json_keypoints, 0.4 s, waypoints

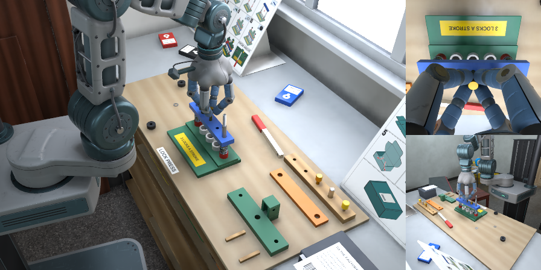R 485 58 142, 0 0 -100, 57 82 0, 10, tips 0 -14 157, 14 0 158, 0 15 157, -16 0 157. Base. Camera 217 -793 826, 21 72 -66, 96 -29 -2
{"arm": {"points": [485.2, 58.1, 261.9, 476.4, 45.3, 142.0, 493.7, 70.3, 141.9], "thumb": [0.0, -14.0, 156.9], "index": [13.7, 0.0, 157.6], "middle": [0.0, 15.5, 157.4], "ring": [-15.9, 0.0, 157.4]}, "base": [0.0, 0.0, 0.000]}

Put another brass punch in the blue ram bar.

{"arm": {"points": [485.3, 58.2, 250.7, 479.5, 49.6, 130.7, 490.9, 66.1, 130.6], "thumb": [0.0, -5.0, 152.3], "index": [-1.4, 0.0, 149.2], "middle": [0.0, 0.6, 149.5], "ring": [-0.7, 0.0, 149.0]}}
